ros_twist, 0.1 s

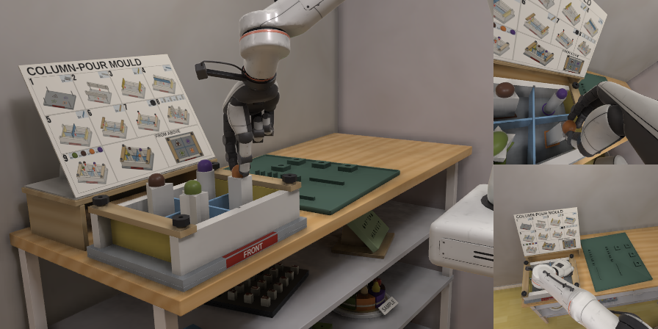R 573 195 159, 1 0 -100, 77 -64 0, 18, tips 22 45 176, 34 87 178, 9 81 178, -15 61 79, -31 60 72. Base. Camera -125 1073 426, 60 -77 -23, -79 -61 -4

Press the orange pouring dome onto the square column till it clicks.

twist: {linear: {x: 0.000, y: 0.000, z: 0.000}, angular: {x: 0.00, y: 0.00, z: 0.00}}
gripper: {position: 0.018}
thumb: {thumb_x: 0.000, thumb_y: 0.000, thumb_z: 0.000}
index: {index_x: 0.000, index_y: 0.021, index_z: 0.000}
middle: {middle_x: -0.001, middle_y: 0.020, middle_z: 0.000}
ring: {ring_x: 0.000, ring_y: 0.000, ring_z: 0.000}
little: {little_x: 0.000, little_y: 0.000, little_z: 0.000}
cmd_vel: {linear: {x: 0.000, y: 0.000}, angular: {z: 0.00}}
